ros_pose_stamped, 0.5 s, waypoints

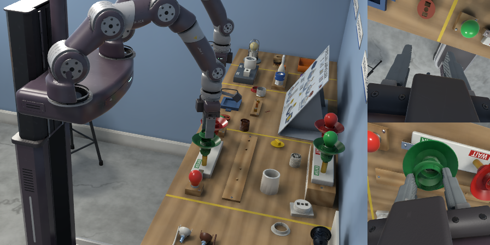R 431 73 959, 0 0 -100, -41 91 0, 44. L 391 447 989, 0 0 -100, 14 -99 0, 54. Base. Camera 690 -1415 1792, -20 86 -47, 97 25 5
right_pose: {position: {x: 0.4313, y: 0.0729, z: 0.9592}, orientation: {x: 0.209, y: -0.978, z: 0.002, w: 0.000}}
right_gripper: {position: 0.0443}
left_pose: {position: {x: 0.3912, y: 0.4469, z: 0.9890}, orientation: {x: 0.997, y: 0.072, z: -0.001, w: 0.000}}
left_gripper: {position: 0.0542}
base: {forward: 0.0000, left: 0.0000, turn_left: 0.000}

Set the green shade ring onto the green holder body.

right_pose: {position: {x: 0.4297, y: 0.0755, z: 0.9484}, orientation: {x: 0.213, y: -0.977, z: 0.002, w: 0.001}}
right_gripper: {position: 0.0407}
left_pose: {position: {x: 0.3911, y: 0.4470, z: 0.9890}, orientation: {x: 0.997, y: 0.073, z: -0.001, w: 0.000}}
base: {forward: 0.0000, left: 0.0002, turn_left: 0.000}
